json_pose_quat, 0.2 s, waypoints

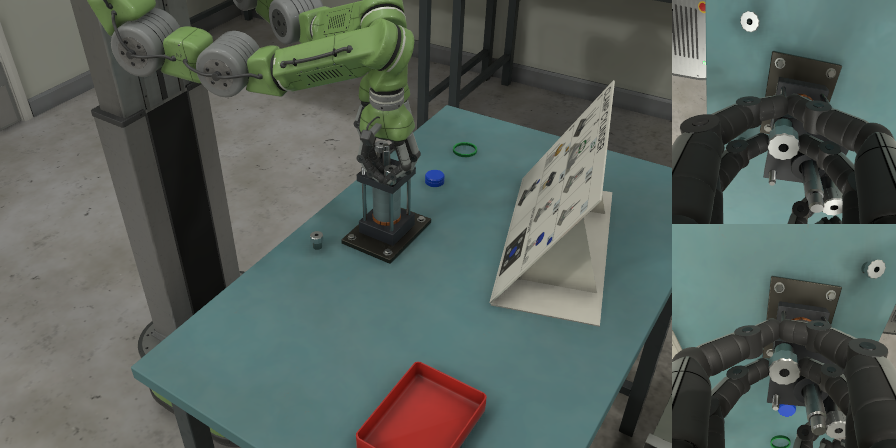R 603 -54 187, 0 0 -100, -99 -17 0, 0, tips 18 -8 142, 18 3 140, -18 18 146, -18 -18 146. L 534 44 187, 0 0 -100, 99 16 0, 0, tips 19 7 143, 18 -4 141, -18 -18 146, -18 18 146. Base. Camera 1219 -993 935, -49 62 -61, 81 59 -5
{"right": {"position": [0.603, -0.054, 0.187], "rotation": [0.002, 0.764, -0.646, -0.001], "gripper": 0.000, "thumb": [0.018, -0.008, 0.142], "index": [0.018, 0.003, 0.140], "middle": [-0.018, 0.018, 0.146], "ring": [-0.018, -0.018, 0.146]}, "left": {"position": [0.534, 0.044, 0.187], "rotation": [0.000, 0.647, 0.763, 0.002], "gripper": 0.000, "thumb": [0.019, 0.007, 0.143], "index": [0.018, -0.004, 0.141], "middle": [-0.018, -0.018, 0.146], "ring": [-0.018, 0.018, 0.146]}, "base": [0.000, 0.000, 0.000]}

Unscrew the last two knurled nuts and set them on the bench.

{"right": {"position": [0.611, -0.051, 0.188], "rotation": [-0.001, 0.897, -0.442, -0.004], "thumb": [0.018, -0.001, 0.139], "index": [0.018, -0.008, 0.135], "middle": [-0.018, -0.010, 0.132], "ring": [-0.018, 0.009, 0.132]}, "left": {"position": [0.526, 0.041, 0.187], "rotation": [-0.001, 0.443, 0.896, 0.002], "thumb": [0.019, -0.001, 0.138], "index": [0.018, 0.008, 0.134], "middle": [-0.018, 0.009, 0.133], "ring": [-0.018, -0.009, 0.133]}}
